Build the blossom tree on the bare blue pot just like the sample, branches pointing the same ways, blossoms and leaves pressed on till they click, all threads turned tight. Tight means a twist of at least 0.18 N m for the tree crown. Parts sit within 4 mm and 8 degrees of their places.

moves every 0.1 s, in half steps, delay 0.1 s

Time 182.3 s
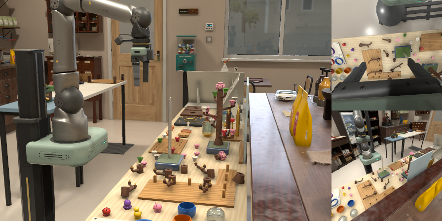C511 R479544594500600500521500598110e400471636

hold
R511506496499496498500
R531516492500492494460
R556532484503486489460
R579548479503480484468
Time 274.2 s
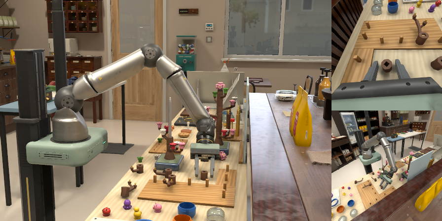C511 R536628580491564424401500511044e486521641

R499504498
hold
R500500500502500499460
R500500500500500500460
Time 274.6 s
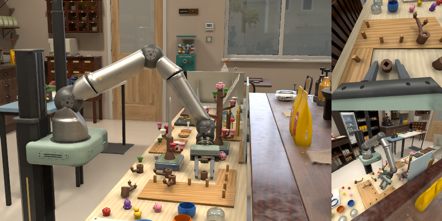C511 R536629580491564424401500511044e486522641

R500500500500500500464
hold
hold
hold
R499484504
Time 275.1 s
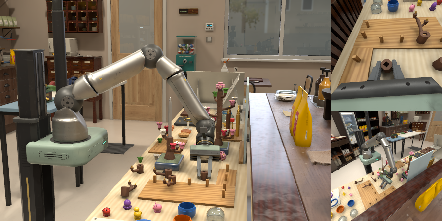C511 R536629580491564424401500511027e486521641

R499464511
R498442521
R496424533498504501500
R486414540498510501500
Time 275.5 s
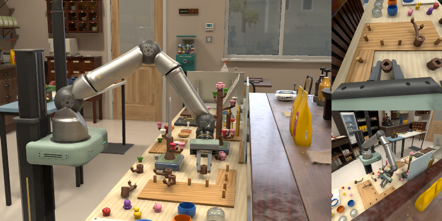C511 R536622583492564424401500511027e483516641

R475412540499512503500
R465410536499514503500
R462410537499514503500
R462412537498514501500
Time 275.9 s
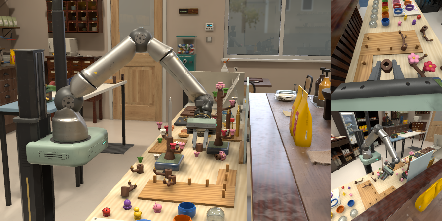C511 R531602591485564424402499519027e474504644

R463412537498512501500
R463410537498510501500
R463412537498508501500
R464414539500508500500
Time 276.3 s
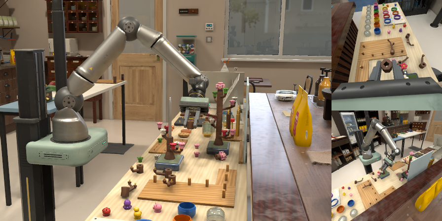C511 R523582599479563425404500527027e462493645

R462414539500510500500
R457416543502512499500
R453422544502514499500
R453436544500516500500
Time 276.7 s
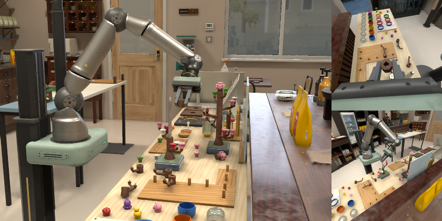C511 R514563608474564427406500534027e449484645

R458454539500518500500
R469482529500514500500
R482506516500508500500
hold
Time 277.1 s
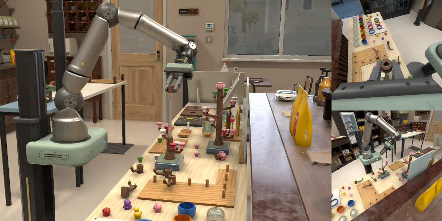C511 R506553616467564431410501543027e442480646

hold
hold
R500512500502500499505
R500524500
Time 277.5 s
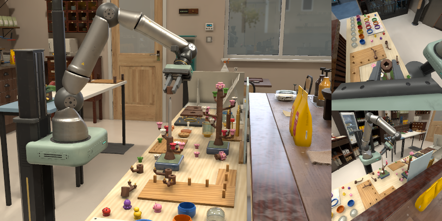C511 R504555618465564431411500546027e443481646

R500530500
R500530500
R500530500502500499500
R500532500
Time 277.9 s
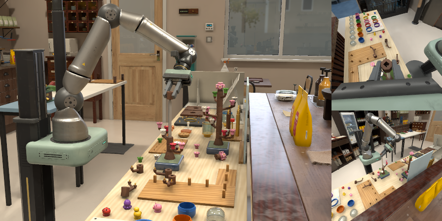C511 R504561618465564432411500546027e445482646

R500536500
R501544502
R501562502
R501580502
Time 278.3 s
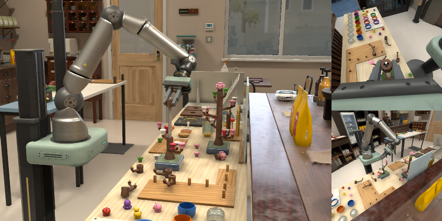C511 R504569617465565432411500546027e448484647

R501586502e540530521
R501586502
R501580502
R500570500
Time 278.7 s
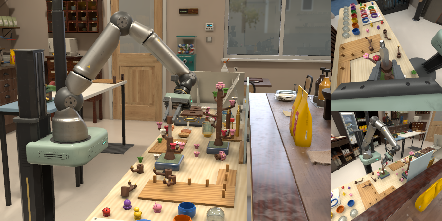C511 R504587617465565432411500546027e456490651

R500550500
R500528500
R500512500
R500504500500500500512
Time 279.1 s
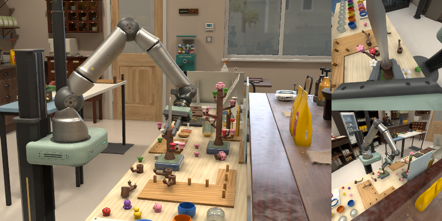C511 R504598617465565432411500546027e462495653

hold
R498502501
hold
hold
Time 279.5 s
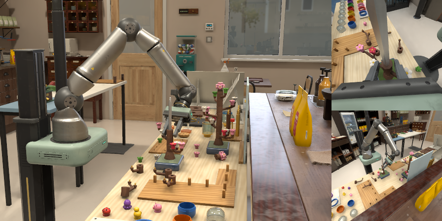C511 R504599617465565432411500546038e462495653

hold
R504488513
R513476527
R520462538500502500500
R527454540500506500505
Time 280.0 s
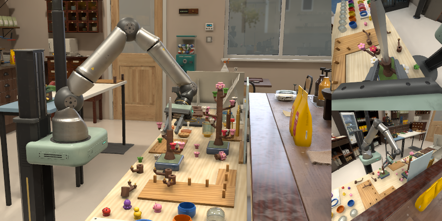C511 R506595621465565433411500546039e462495653

R529456526500516500500
R529464505502526499500
R527472485501532497500
R521480474501536497500
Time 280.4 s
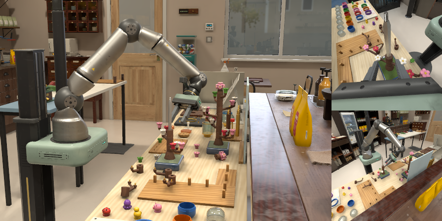C511 R512586625456566439419500558044e463496653

R518488465503538497500
R514494460504538499500
R510496459502538499500
R507498458499540498500
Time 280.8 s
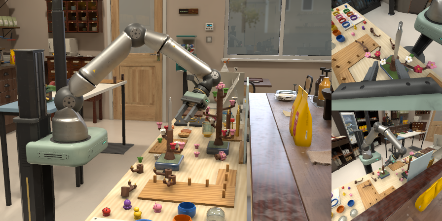C511 R516584618442568455439499579044e470500647

R504500455499538498500
R500502454501538497500
R496506453501538497500
R494508454499538498500
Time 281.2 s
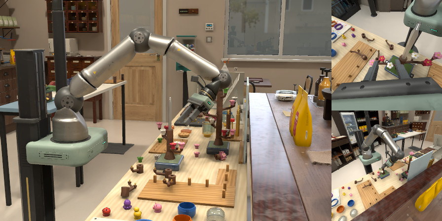C511 R517584608432569474465500594044e475505639

R491512451500538500500
R486514450500538500500
R483518447501538502500
R483522447501538502500
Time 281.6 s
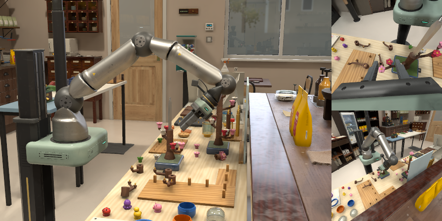C511 R514586597428569495493500600044e479509630

R484524444501538502500
R483526447501538502500
R485528448501538502500
R487530452501538504500
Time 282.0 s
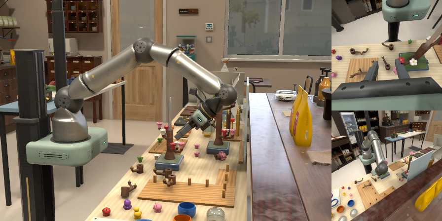C511 R511592585428568517523500597044e481515618

R490530455501538504500
R492530456501538502500
R494528460503538501500
R497528463503538501500
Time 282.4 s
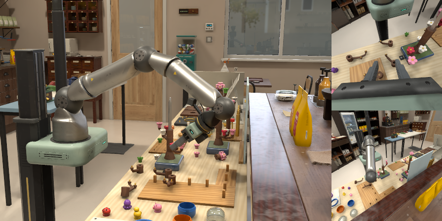C511 R509599575435566538550500587044e482522606

R499528465501538502500
R500530466500538500500
R499534471502538499500
R500536475502536499500e495528464
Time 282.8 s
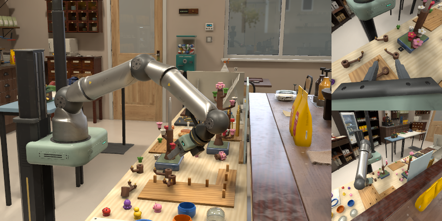C511 R509605567448565556573499568044e481529594

R499536484502528499500
R496532493500518500500
R497518499500508500500
hold
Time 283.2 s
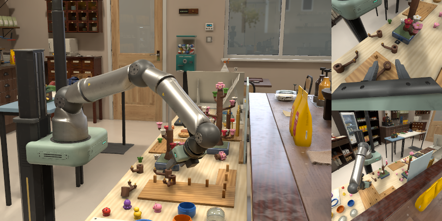C511 R508612564459564565584499554044e480534588

hold
hold
R496518506
R492536513503498501500
R489546518
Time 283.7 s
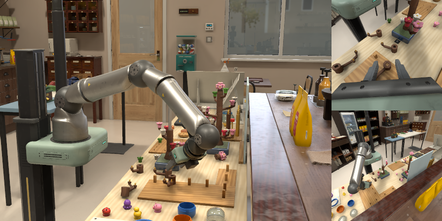C511 R508614565459564565584499554044e480534588

R489546518
R492536513
R494524508
R497512505
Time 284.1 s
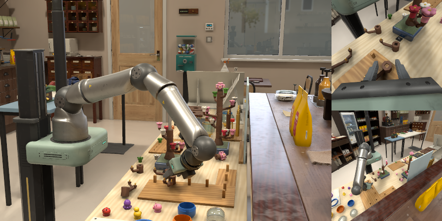C511 R506623568458563566584499554044e482537589

hold
hold
R500500500500500500460
R500500500500500500460
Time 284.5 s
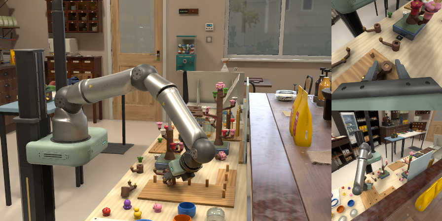C511 R505625569458563565584499555044e482538589

R500500500500500500473
hold
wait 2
R500488500
R500474500
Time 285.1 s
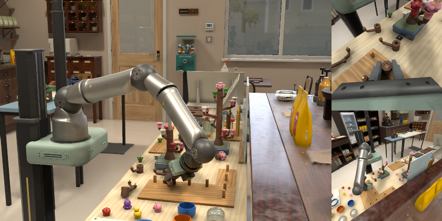C511 R505625569458563565584499555027e482538589

R499466498
R500464500
R500458506500504500500
R502450514500510500500
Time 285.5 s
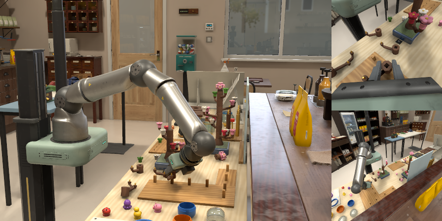C511 R505618569459563565584499554027e481533590

R502434533503522501500
R501420554503532503500e474420538
R499412563501536502500
R502412566501538502500
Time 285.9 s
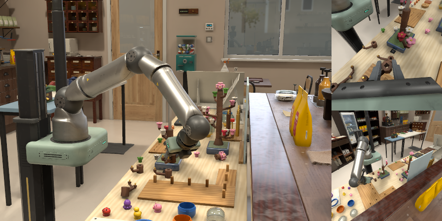C511 R505604576469562572591499541027e476520595

R503414562503538501500
R505414561502538499500
R506414563500538500500
R504414564498536501500
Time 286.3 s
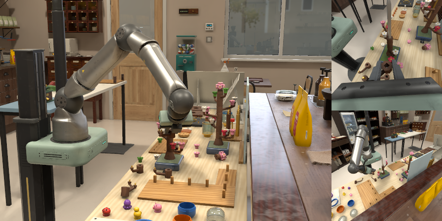C511 R506585590491562578599499513027e465500605

R504414564498536501500
R502416565497538499500
R500418567497538499500
R499422570498536501500
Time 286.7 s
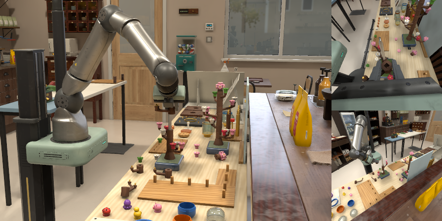C511 R507566605513563576599499484027e447483618

R500434565499534503500
R499450557501530502500
R500480538501520502500
R498504521501510502500
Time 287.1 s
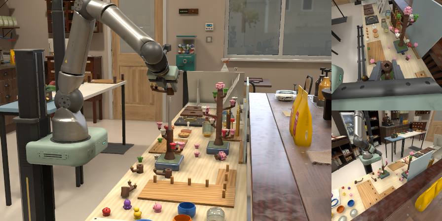C511 R506552619532564570591500459027e423473626

R501510508
hold
hold
hold
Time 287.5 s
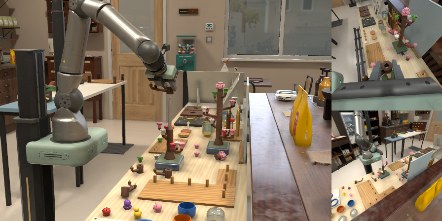C511 R506553622534564568589501455027e420472627

R500512500499500498505
R500524500
R500530500
R500532500
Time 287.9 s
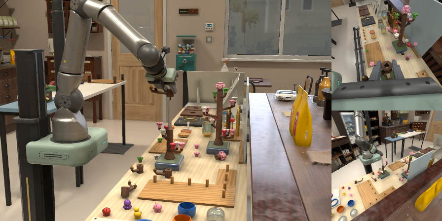C511 R506556622535564568589500455027e422473627

R500532500
R500534500
R500538500
R500548500
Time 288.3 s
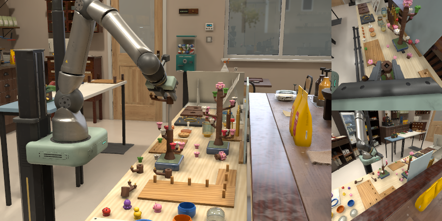C511 R506563622535564568589500455027e426474626

R500566500
R500582500498500501500e562522497
R500584500
R500576500
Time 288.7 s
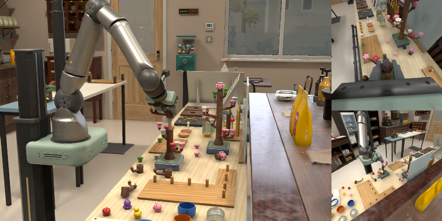C511 R506579622535565568589500455027e436477625

R500554500
R500532500
R500512500
R500504500500500500512
